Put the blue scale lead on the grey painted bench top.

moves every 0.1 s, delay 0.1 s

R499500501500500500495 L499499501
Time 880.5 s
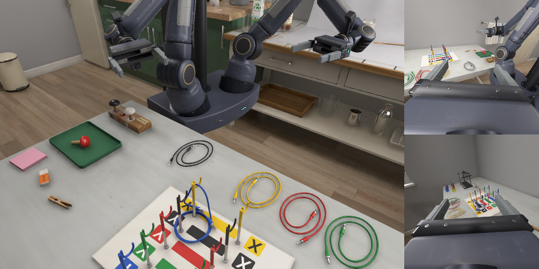C536 R462564416549507413413508451110e482514505 L578571458410507457458504590110e600528544

R500503496502500501500
R502507489505500503486
R505514478509500505500 L499500500
R507520470513501508491
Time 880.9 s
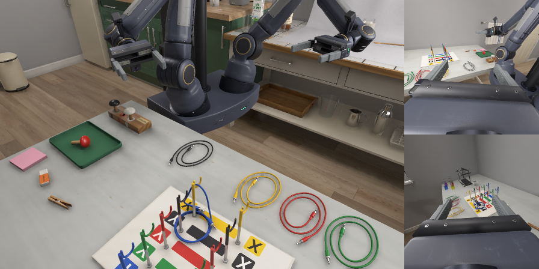C536 R463566413549513414413508451096e482514505 L578571458410507457458504590110e600528544

R508524464516501509500
R509525463517501510490
R508526463518501510500
R508525463517502510491
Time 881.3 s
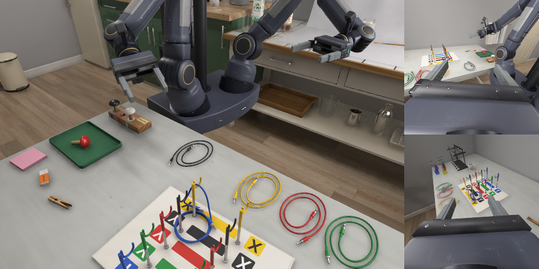C536 R467577397545538419412507454077e479512499 L578571458410507457457504590110e600528544

R507524463517502510500
R508524464517501510491e488496466
R508525464518501511500e487497460
R507525464517501511490e484499458
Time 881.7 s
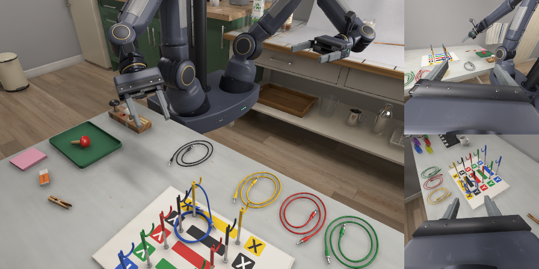C536 R471587382536563432410505456059e474510487 L578571458410507457457504590110e600528544

R507522467516501509500
R506520470514501508500
R505517474512501508497
R504513479510501506500
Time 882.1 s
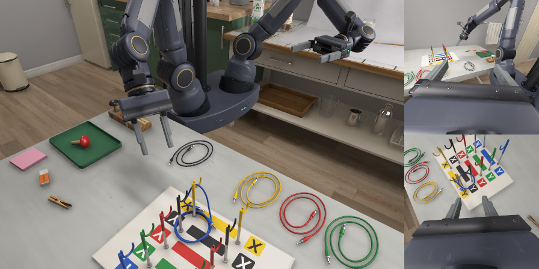C536 R474597368526581447409502458046e466511470 L578571458410507457457504590110e600528544

R502508484507501504500
R501503492503501503500
hold
R500499501
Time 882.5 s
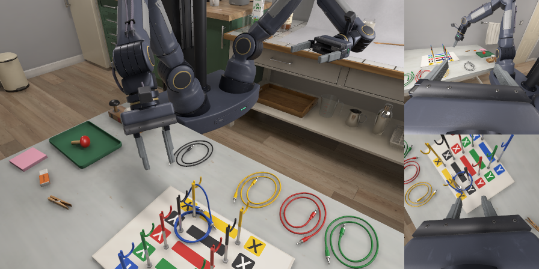C536 R475600363521587454409500459046e452515459 L578571458410507457458504590110e600528544

hold
hold
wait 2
R500499502
R499498503
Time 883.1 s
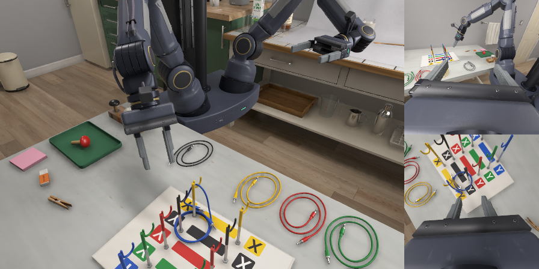C536 R475600363520587454409500459046e452515459 L578571458410507457458504590110e600528544

hold
hold
hold
R501506498
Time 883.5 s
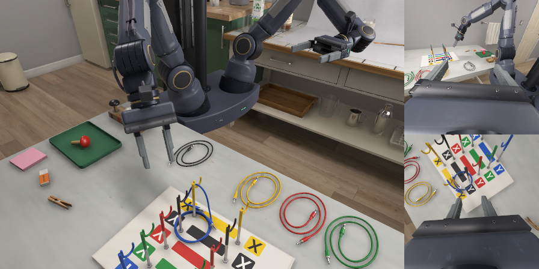C536 R475600363520587454409500459046e453515460 L578571458410507457458504590110e600528544

R502513495
R504521491
R506526488e477517474
R508530487e493514471
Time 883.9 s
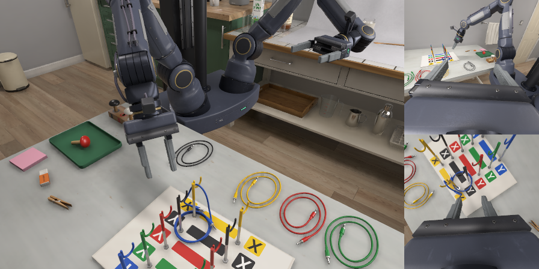C536 R477606360520587454409500459046e445519455 L578571458410507457458504590110e600528544

R508529486e505510472
R506528486e509509473
R506529486e510510472
R506529486e510512472
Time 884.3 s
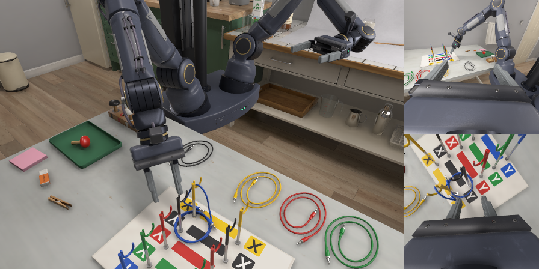C536 R480619354520587454409500459046e445524443 L578571458410507457457504590110e600528544

R505522488e508510477
R503515492e506508484
R502512495e504506488
R502510495e504506490
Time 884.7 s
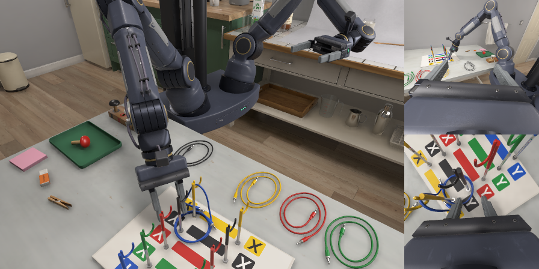C536 R482628349520587454409500459046e448528434 L578571458410507457458504590110e600528544

R502509495
R502507496
R501504499
hold
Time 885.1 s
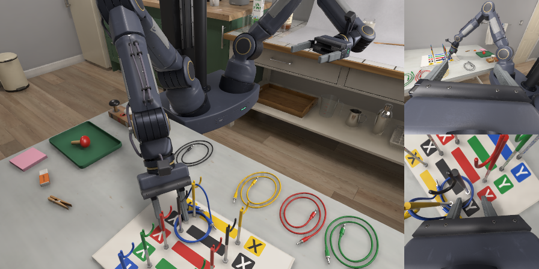C536 R483632347520587454409500459046e449530430 L578571458410507457458504590110e600528544

hold
R500502501500500500460
R500502501500500500460
R500502501500500500460
hold
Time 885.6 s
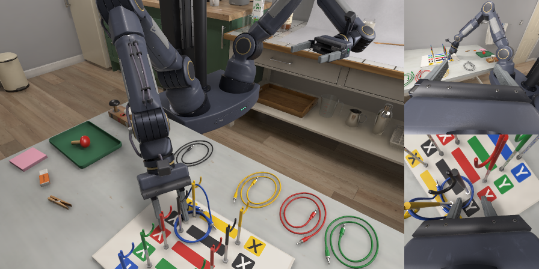C536 R483632347521586454409500459042e449530430 L578571458410507457458504590110e600528544

R500502500500500500464
L500499501
R501502501
hold
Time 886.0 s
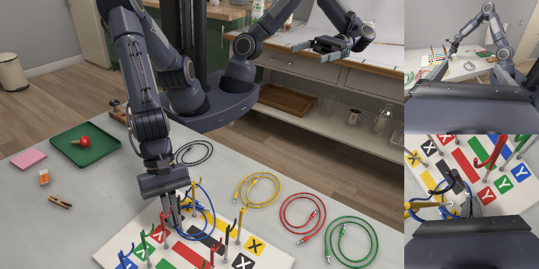C536 R483632347521586454409500459004e449530430 L578571458410507457458504590110e600528544

hold
R500502501501500500500
hold
hold
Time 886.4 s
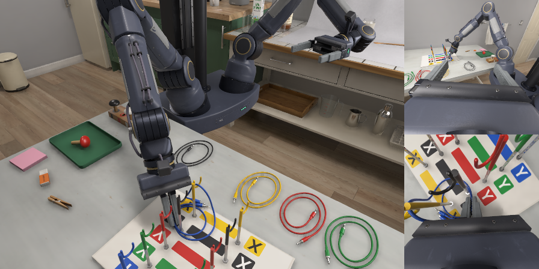C536 R483632347520587454409500459003e449530430 L578571458410507457458504590110e600528544

hold
R499493503
R498484505e505490510
R497472506e508484518
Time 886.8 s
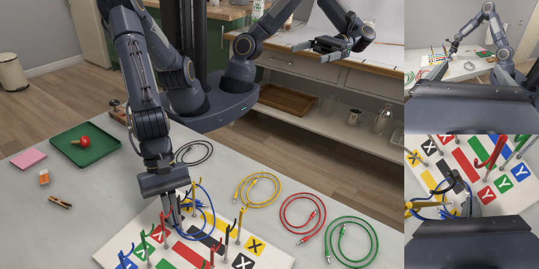C536 R483630347520587455409500459003e449530430 L578571458410507457458504590110e600528544

R497466508e508483522
R498463506e506485522
R500462504500499500500e504487520
R501462502500498500500
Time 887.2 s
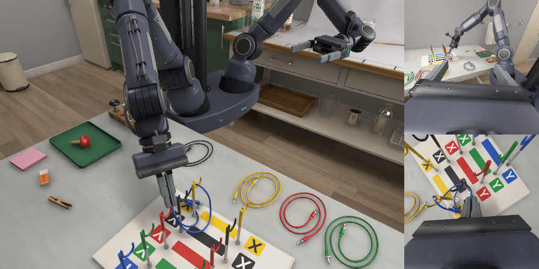C536 R482617350521587455409500459003e452523439 L578571458410507457458504590110e600528544

R502462502500498500500
R506463502500497500500
R511466503500496500500
R521477505500493500500
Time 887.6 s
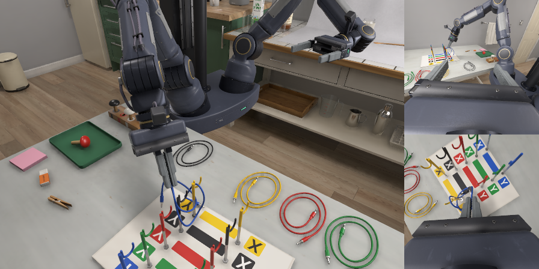C536 R483602350522587455410500456003e453520446 L578571458410507457458504590110e600528544

R529490510500490500500
R529499518500488500500
R527500527499488499500
R524501531499489499500
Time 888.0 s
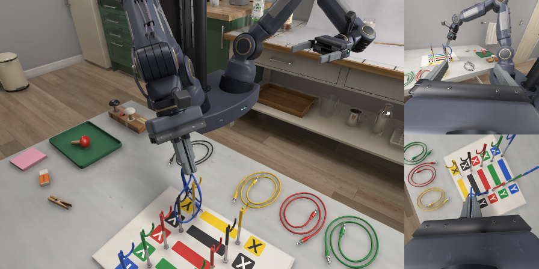C536 R494598356528587459418500443003e453518448 L578571458410507457458504590110e600528544

R524503533500489500500
R525505534501490500500
R525505533501492500500
R524501533500493500500
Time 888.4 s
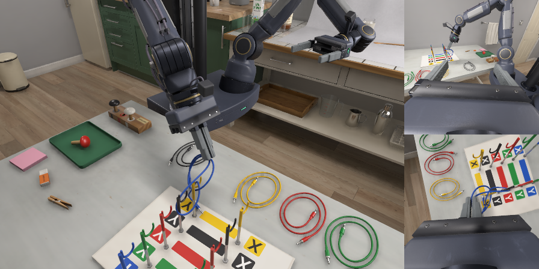C536 R504600369534587463427500432003e453516454 L578571458410507457458504590110e600528544

R522492532499493501500
R516474525499495503500
R511457519499497504500
R507443515499498504500
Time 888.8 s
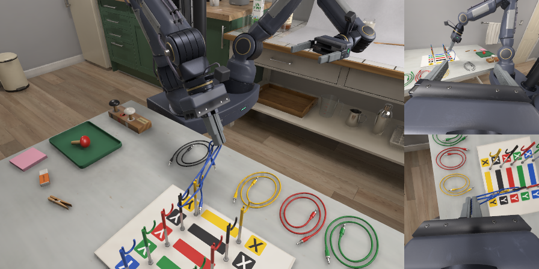C536 R510595378532587463431495427003e453514461 L578571457410507458458504591110e600528544

R503438511498499504500
R500438506497500504500e501498515
R497440503497501505500 L499500500
R496445501497501506500
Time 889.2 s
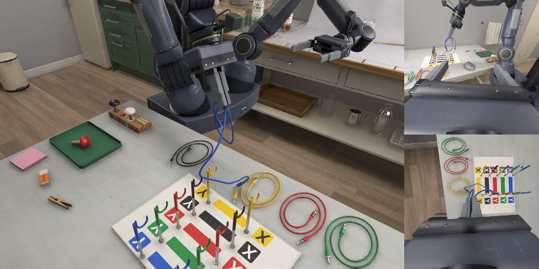C536 R511570382528588460433488427003e452513470 L578571459410507457457504590110e600528544

R497444502497501506500
R497446502497501506500
R497452502497501505500
R498463502
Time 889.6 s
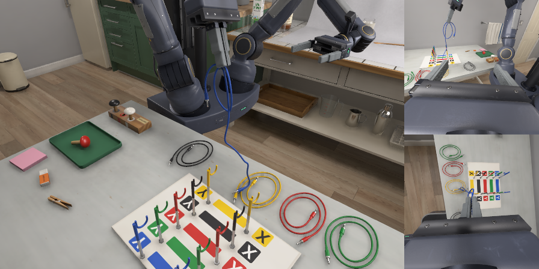C536 R510548383520588457433479428003e452513469 L578571458410507457458504590110e600528544

R498477501499501502500
R498489501
hold
R499499501
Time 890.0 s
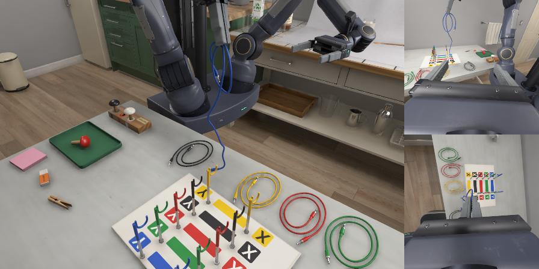C536 R510539383517588455433477429003e452514466 L578571458410507457458504590110e600528544

hold
hold
hold
R500500501499500500500
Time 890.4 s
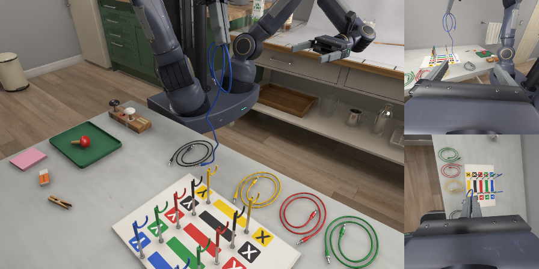C536 R510539383517588455433477429003e452514466 L578571458410507457458504590110e600528544

hold
R499499501
hold
hold
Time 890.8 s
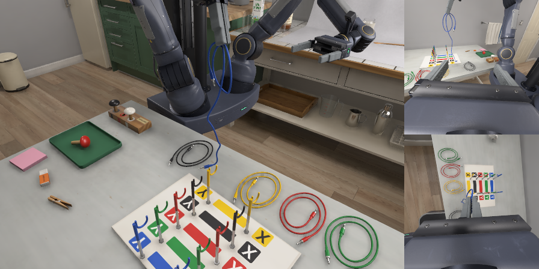C536 R510539383517587454433476429003e452514466 L578571458410507457458504590110e600528544

hold
hold
hold
hold
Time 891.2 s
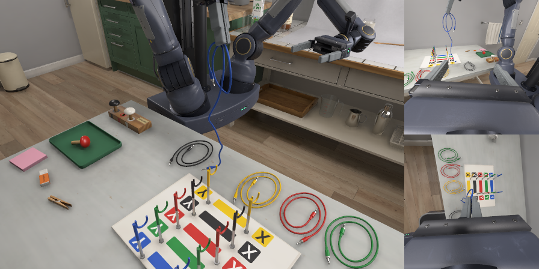C536 R510539383517587454433476429003e452514466 L578571458410507457458504590110e600528544

hold
hold
hold
hold
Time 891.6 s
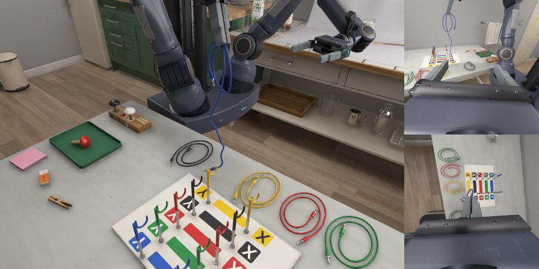C536 R510539383517587454433476429003e452514466 L578571458410507457458504590110e600528544

hold
hold
hold
hold
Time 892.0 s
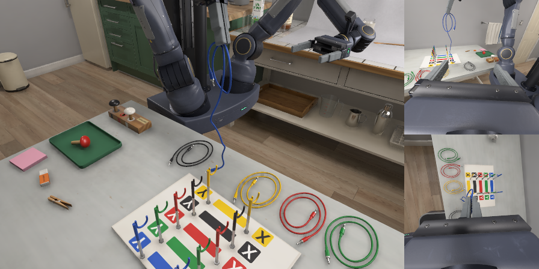C536 R510539383517587454433476429003e452514466 L578571458410507457458504590110e600528544

hold
hold
hold
hold
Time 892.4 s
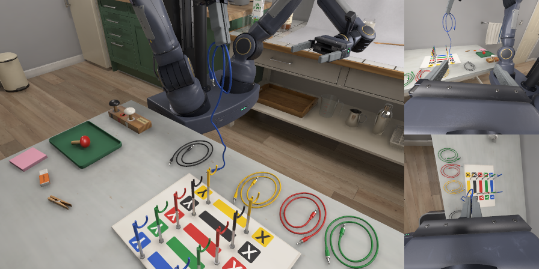C536 R510539383517587454433476429003e452514466 L578571458410507457458504590110e600528544

hold
hold
hold
hold
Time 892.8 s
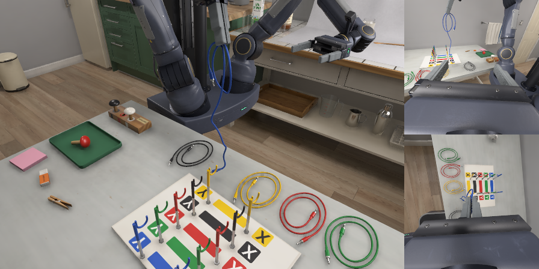C536 R510539383517587454433476429003e452514466 L578571458410507457458504590110e600528544

hold
R496499504500500501500
R491499507
R485499510500501502500
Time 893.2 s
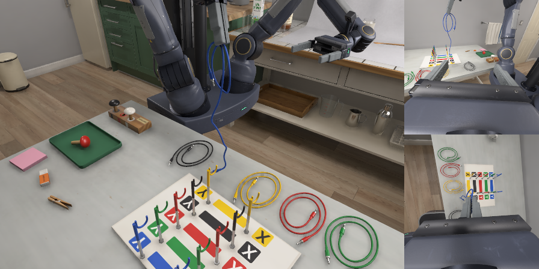C536 R509539384516588455434476429003e452514467 L578571458410507457458504590110e600528544

R480499513500502502500
R474500518501503503500
R470500521501503504500
R463500525500504505500
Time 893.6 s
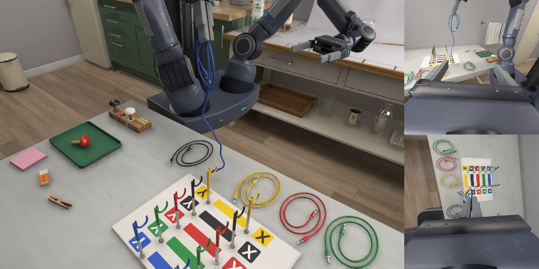C536 R500540389512588454432474431003e451513475 L578571458410507457458504590110e600528544

R459499528500504505500
R456499530501504505500
R455502529501504505500
R455508525501504506500
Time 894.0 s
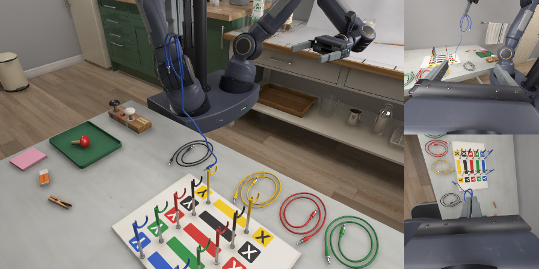C536 R483540400503589454431469435003e449514491 L578571458410507457458504590110e600528544

R454514521500505506500
R456525512500504506500
R461534502500504505500
R469542491500503504500
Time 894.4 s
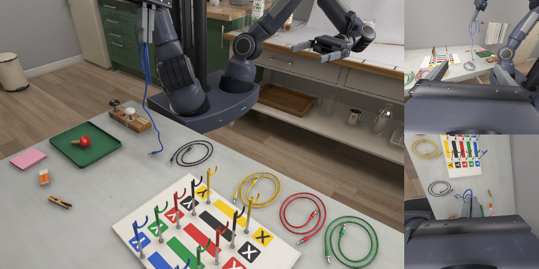C536 R465548406494589454430463439003e449518505 L578571458410507457458504590110e600528544

R475546485500502504500
R480549480500501503500
R483547479499501503500
R483548478499501503500
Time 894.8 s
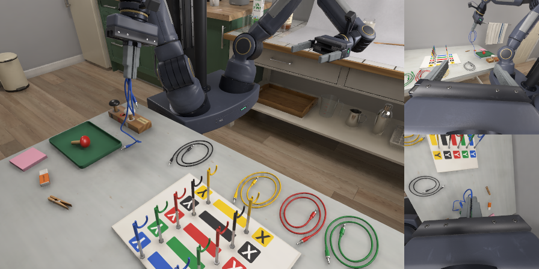C536 R455567399488588455430460441003e450517504 L578571458410507457458504590110e600528544

R483549478499501503500
R483548477499501502500
R483546478499501502500
R483544478499501502500
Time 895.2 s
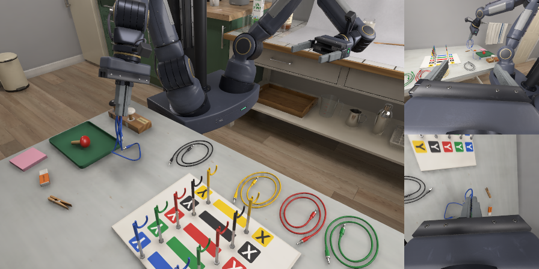C536 R448588390484587454430457442003e452514493 L578571458410507457457504590110e600528544

R484540478
R485537478499501501500
R484536478
R484534478
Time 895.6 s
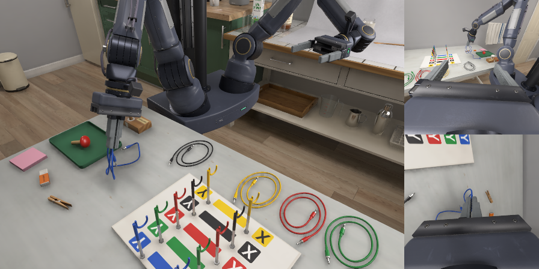C536 R442605381482587454431456443003e453512476 L578571458410507457457504590110e600528544

R483533478
R483532478
R484531479
R486527481
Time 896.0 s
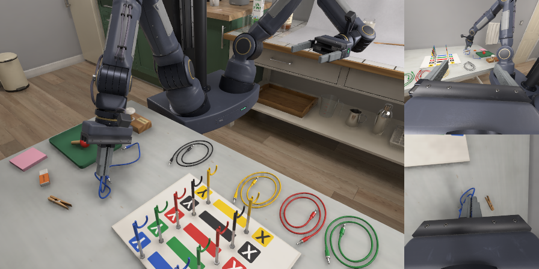C536 R435619371482587454431455444003e453515459 L578571458410507457457504590110e600528544

R488522484
R490516488
R491513490
R493510492
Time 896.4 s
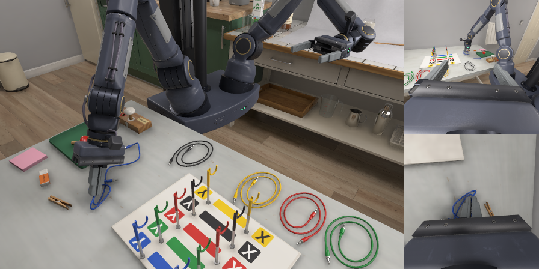C536 R430628364482587454431455444003e452520446 L578571458410507457458504590110e600528544

R496507495
R498503498
hold
hold
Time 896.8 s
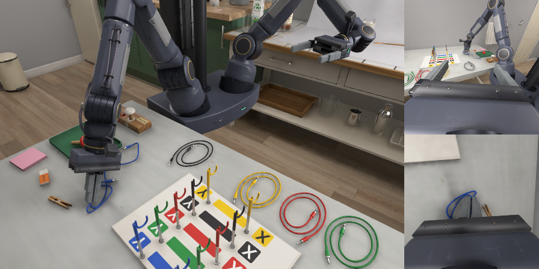C536 R429630362482587454431455444003e451522442 L578571458410507457458504590110e600528544

hold
hold
hold
hold
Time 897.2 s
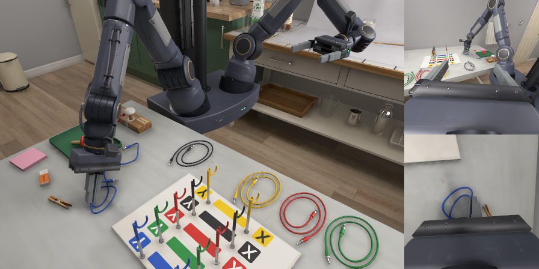C536 R429630362482587454431455444003e451522442 L578571458410507457458504590110e600528544

hold
hold
R500499501500500500527
hold
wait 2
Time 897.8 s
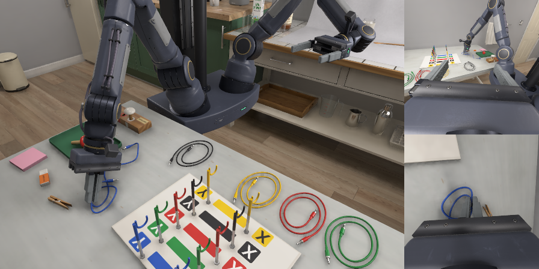C536 R429630362482587454431455444012e451522442 L578571458410507457458504590110e600528544

hold
hold
R500497501
R502491505
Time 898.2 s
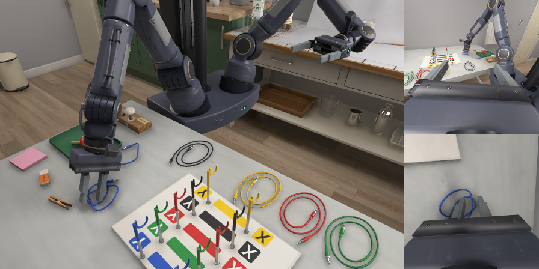C536 R429630362482587454431455444030e451522442 L578571458410507457458504590110e600528544

R503483509
R505474514
R506467516
R507462517
